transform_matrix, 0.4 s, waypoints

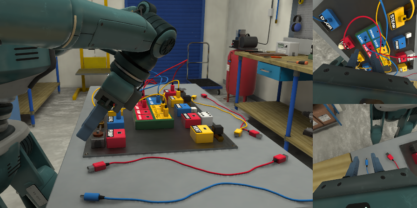R 313 -200 148, -59 -9 -80, -16 99 0, 36. L 315 421 177, -7 -16 -98, 90 -43 0, 36. Base. Camera 493 -677 336, -10 96 -27, 99 11 0
right matrix: -0.794 -0.159 -0.586 0.313 -0.130 0.987 -0.092 -0.200 0.593 0.003 -0.805 0.148; gripper: 0.036
left matrix: 0.424 0.903 -0.074 0.315 0.888 -0.431 -0.161 0.421 -0.177 0.002 -0.984 0.177; gripper: 0.036
base: 0.000 0.000 0.000

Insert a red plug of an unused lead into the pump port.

right matrix: -0.579 -0.286 -0.763 0.303 -0.178 0.958 -0.224 -0.087 0.795 0.007 -0.606 0.078; gripper: 0.037
left matrix: 0.692 0.719 0.068 0.323 0.715 -0.695 0.074 0.411 0.100 -0.003 -0.995 0.231; gripper: 0.035
